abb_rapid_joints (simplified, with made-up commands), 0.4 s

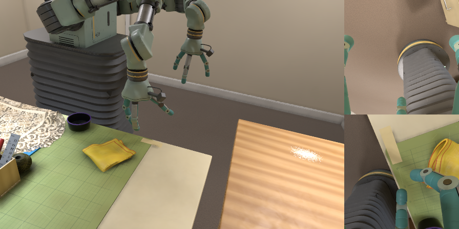R joints 120 -12 129 110 -91 -58 70, 451 -389 818, 7 -3 -100, -75 -66 -3, 90, tips 0 -113 127, 20 11 147, -20 12 146. L joints 100 5 -95 78 -113 107 -52, 521 -34 877, 0 0 -100, 0 -100 0, 142, tips 0 82 147, 71 -41 147, -71 -41 147. Torso joints 229. Camera 719 -1047 1273, -21 84 -50, 95 30 10
T_ROB_R: MoveAbsJ [119.7,-12.2,129.4,110.4,-90.5,-58.4,70.4], v10, fine, tool0;
T_ROB_R: g_MoveTo 90.0;
T_ROB_R: Set_thumb [0.0,-112.9,126.8];
T_ROB_R: Set_index [20.2,11.4,146.8];
T_ROB_R: Set_middle [-19.7,11.6,146.4];
T_ROB_L: MoveAbsJ [100.4,5.4,-94.9,77.7,-113.3,107.2,-52.3], v10, fine, tool0;
T_ROB_L: g_MoveTo 142.1;
T_ROB_L: Set_thumb [0.0,82.0,146.6];
T_ROB_L: Set_index [71.1,-41.0,146.5];
T_ROB_L: Set_middle [-71.1,-41.1,146.5];
Set_torso [229.2];

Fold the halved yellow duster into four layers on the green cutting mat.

T_ROB_R: MoveAbsJ [116.3,-5.2,126.7,103.7,-94.8,-62.2,56.0], v150, fine, tool0;
T_ROB_R: g_MoveTo 90.2;
T_ROB_R: Set_thumb [0.0,-113.6,125.9];
T_ROB_R: Set_index [20.0,11.1,146.7];
T_ROB_R: Set_middle [-19.3,11.9,146.5];
